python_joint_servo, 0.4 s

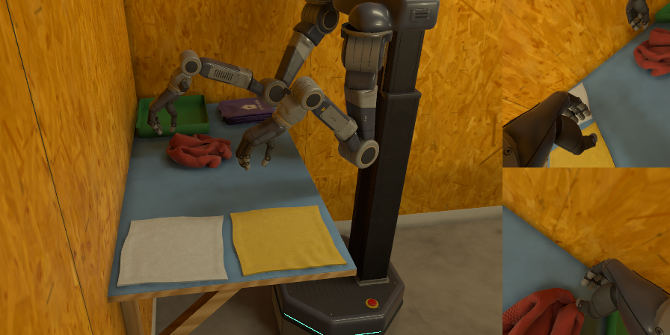R joints -24 45 16 68 -17 -79 8, 628 -71 905, -8 0 -100, 100 0 -8, 25, tips 15 27 124, 21 67 125, 4 67 125, -13 67 122, -28 69 109. L joints 63 -2 -41 135 14 -93 -17, 378 260 943, 9 0 -100, -100 0 -9, 35, tips 15 -22 124, 21 -72 126, 4 -72 126, -13 -72 121, -28 -74 109. Torso joints 600. Base. Camera 543 1350 1564, -12 -86 -50, -99 14 -1
right.servo_j([-0.425, 0.790, 0.278, 1.181, -0.291, -1.385, 0.142])
right.gripper.move(0.025)
right.move_thumb(0.015, 0.027, 0.124)
right.move_index(0.021, 0.067, 0.125)
right.move_middle(0.004, 0.067, 0.125)
right.move_ring(-0.013, 0.067, 0.122)
right.move_little(-0.028, 0.069, 0.109)
left.servo_j([1.098, -0.042, -0.708, 2.354, 0.239, -1.626, -0.300])
left.gripper.move(0.035)
left.move_thumb(0.015, -0.022, 0.124)
left.move_index(0.021, -0.072, 0.126)
left.move_middle(0.004, -0.072, 0.126)
left.move_ring(-0.013, -0.072, 0.121)
left.move_little(-0.028, -0.074, 0.109)
torso.move(0.600)
base.move(0.000, 0.000, 0.000)

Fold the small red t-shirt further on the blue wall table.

right.servo_j([-0.434, 0.683, 0.279, 1.429, -0.272, -1.447, 0.101])
right.move_index(0.021, 0.068, 0.125)
right.move_middle(0.004, 0.068, 0.125)
left.servo_j([1.097, -0.041, -0.709, 2.353, 0.239, -1.625, -0.299])
left.move_middle(0.004, -0.071, 0.125)
